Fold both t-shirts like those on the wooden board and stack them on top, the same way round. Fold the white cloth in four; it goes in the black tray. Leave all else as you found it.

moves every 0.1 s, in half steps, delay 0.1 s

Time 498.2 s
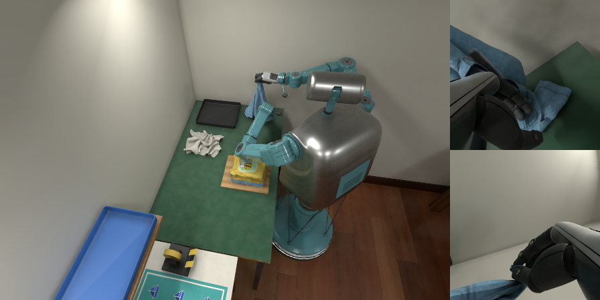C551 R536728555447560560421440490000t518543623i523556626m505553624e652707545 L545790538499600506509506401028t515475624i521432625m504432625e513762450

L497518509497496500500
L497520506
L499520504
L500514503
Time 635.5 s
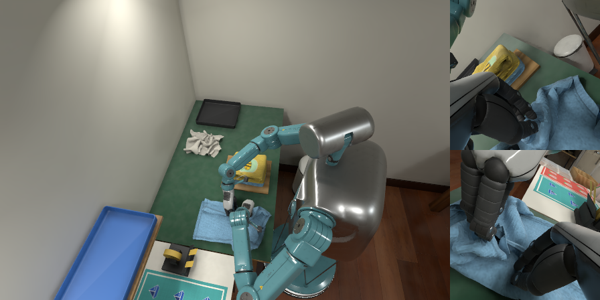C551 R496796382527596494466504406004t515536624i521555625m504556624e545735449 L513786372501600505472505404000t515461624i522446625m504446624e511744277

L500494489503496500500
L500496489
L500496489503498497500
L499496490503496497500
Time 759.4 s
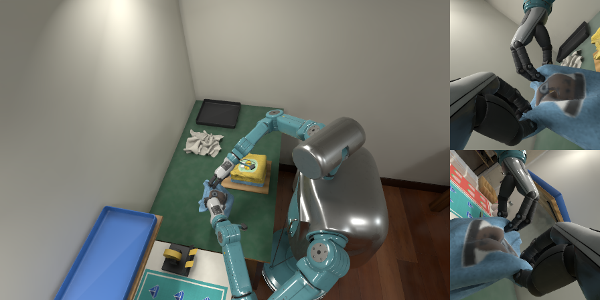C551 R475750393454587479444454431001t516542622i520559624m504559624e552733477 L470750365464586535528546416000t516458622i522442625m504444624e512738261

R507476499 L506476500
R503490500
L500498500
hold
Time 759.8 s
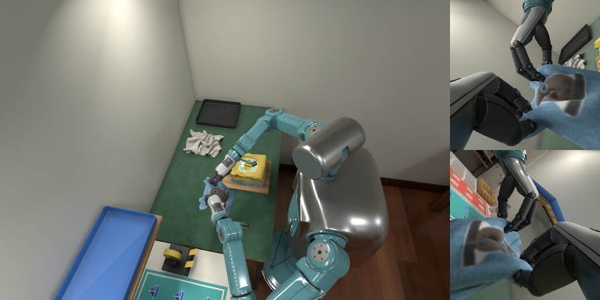C551 R476744393454587479444454431001t516542622i520559624m504559624e551731478 L471745365465587535528546416000t516458622i522442625m504444624e511736261

R500500500501500501500
hold
hold
hold
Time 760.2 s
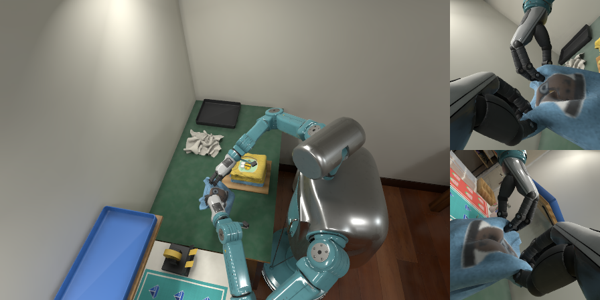C551 R476744393454586480444454431001t516542622i520559624m504559624e551730478 L471745365465586536528546416000t516458622i522442625m504444624e511736260

B499497500
B496490500
B493479500
B489467499
R501500504 B485457499
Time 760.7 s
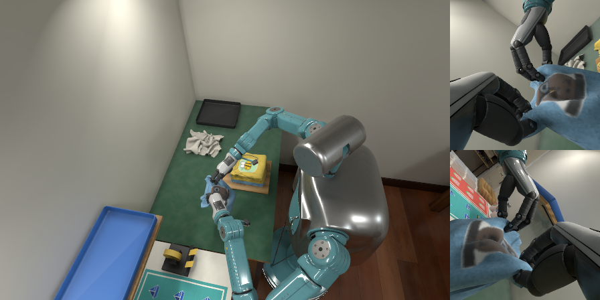C551 R478744396454587480444454431001t516542622i520559624m504559624e554731482 L473745369465586536528546416000t516458622i522442625m504444624e513736265

B482449499
B480444499
B480441499
B480440499
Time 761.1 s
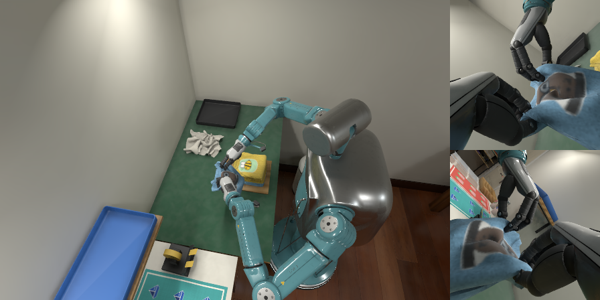C551 R490744417454586480444454431001t516542622i520559624m504559624e565731502 L485745389465586536528546416000t516458622i522442625m504444624e524736285

B480441499
B480445499
B482451500
B485458500
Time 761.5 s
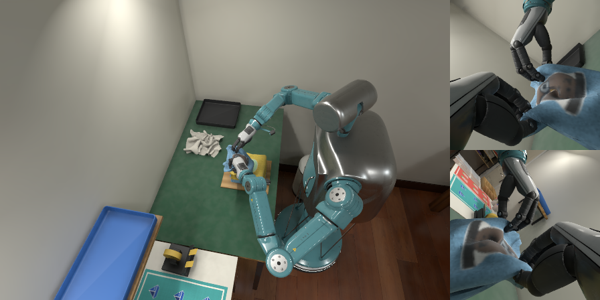C551 R504744442454586480444454432001t516542622i520559624m504559624e579731526 L498745414465587536527546415000t516458622i522442625m504444624e537736309

B489467499
B493478499
B496489500
hold
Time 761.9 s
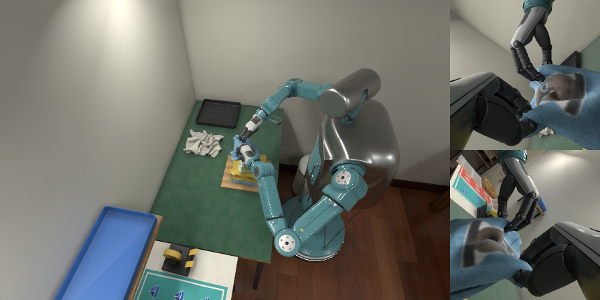C551 R512744456454586480443454432001t516542622i520559624m504559624e587731540 L506745428465587536527546415000t516458622i522442625m504444624e545736323

hold
hold
hold
hold
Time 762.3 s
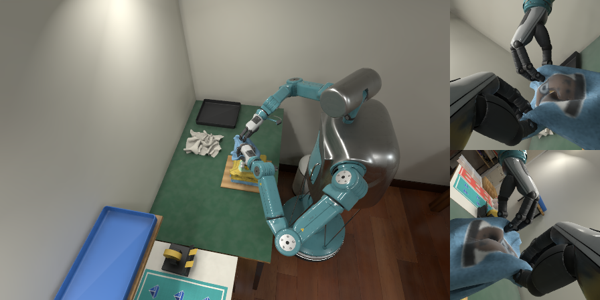C551 R512745456454586480443454432001t516542622i520559624m504559624e588731540 L506745428465586536527546416000t516458622i522442625m504444624e546736323

hold
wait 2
R508502500 L508502500
R516506501 L517506500
R523510500 L525510500
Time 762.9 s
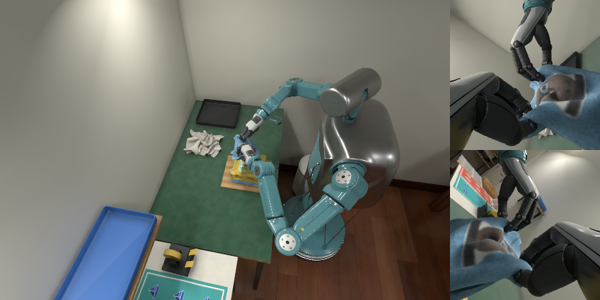C551 R512745456454586480443454432001t516542622i520559624m504559624e588731541 L507745428465586536527546415000t516458622i522442625m504444624e546736323

R527514498500498500500 L527514498500498500500
R530520498 L530518498
R528522497 L528520497
R525524497 L525524497
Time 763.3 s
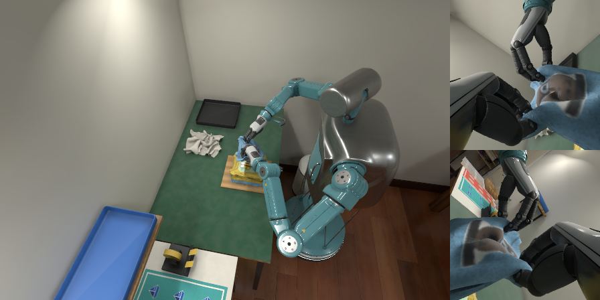C551 R518748456454586480444454431001t516542622i520559624m504559624e592732542 L513748428464586536528546416000t516458622i522442625m504444624e548739323

R520526497499500499500 L520528497
R510528499500500497500 L508528497499500499500
R499526501500500497500 L500526500
R493522501500500497500 L493522501500500497500
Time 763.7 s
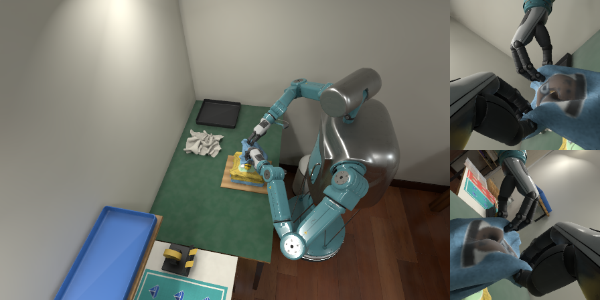C551 R522753456454587480444454431001t516542622i520559624m504559624e596735542 L517753428465587535528546416000t516458622i522442625m504444624e552742321

R493516501 L493516501
L496508501
hold
R500500500
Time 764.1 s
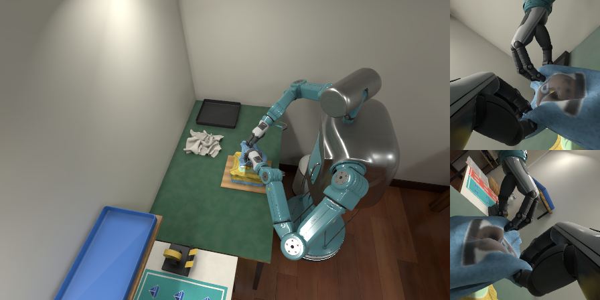C551 R521756456456587480443455431001t516542622i520559624m504559624e596736542 L515756428466587535529545416000t516458622i522442625m504444624e553743322

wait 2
R494504500499500499500 L494506500500500497500
R489510500499500496500 L489512500499500496500
R482518502499500493500 L483518503497500494500
R480522503499500493500 L480522503499500493500
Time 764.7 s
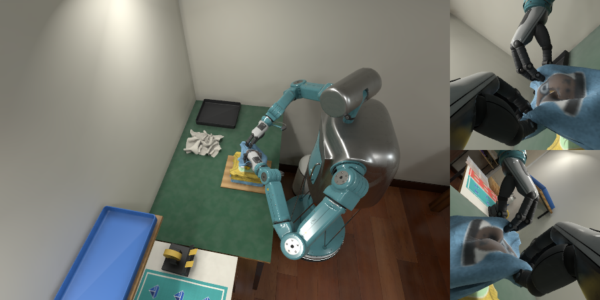C551 R520758456457588479442455431001t516542622i520559624m504559624e595736542 L514758428467588535529545416000t516458622i522442625m504444624e552743322

R480526503499500493500 L479524502499500493500
R480526503499500493500 L479526502499500493500
R480526503499500490500 L480526503497500492500
R479526504499500490500 L480526503497500489500
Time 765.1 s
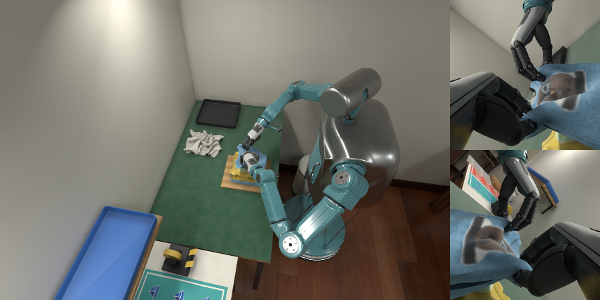C551 R516763456462590478440458432001t516542622i520558624m504559624e593736540 L510763428472590534532542415000t516458622i522442625m504444624e551743323

R482526504500500489500 L480526503497500489500
R482528504500500489500 L483528503496500490500
R484528504500500489500 L484528502496500490500
R484528504500500489500 L484528502496500490500
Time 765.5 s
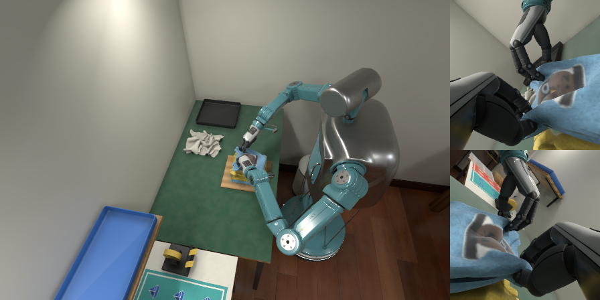C551 R512769457469592478437463432001t516542622i520558624m504559624e589736539 L507769429479592532535537414000t516458622i522442625m504444624e549742326

R489526503499500490500 L487526501496500490500
R489524503499500490500 L490524501496500490500
R492520503500500492500 L492520500497500492500
R496514501 L494514500
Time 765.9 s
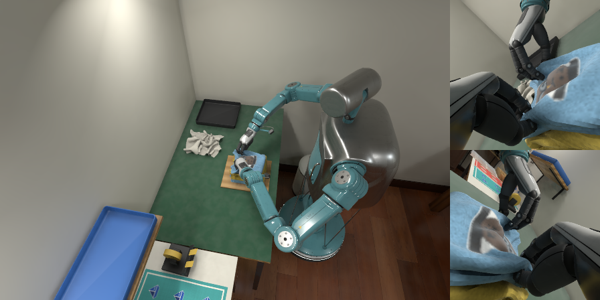C551 R509774458476594477434467432001t516542622i520558624m504559624e587736537 L504774429486595529537532413000t516458622i522442625m504444624e547742328

R499508501 L497508500
R500502500
hold
hold
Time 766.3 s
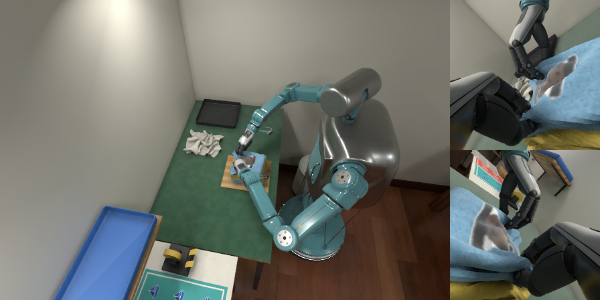C551 R509776458478595478434469432001t516542622i520558624m504559624e586736536 L503776429488595528538531413000t516458622i522442625m504444624e547742329

R501500501501500499500 L501500499499500499500t501486494i499513495m501505498
R503500503503500497500t501513495i500489496m500494498 L500500497497500497500t501487495i499512495m501504498
R503500503t501510496i500491497m500495498 L501498496t500491497i499509497m500503499
R503500503503502497500t501509497 L501500496496500499500t499502500i499502499m500498500
R503500503t500505499i500494498m501497499 L501500496t499508502i499497500m500496501
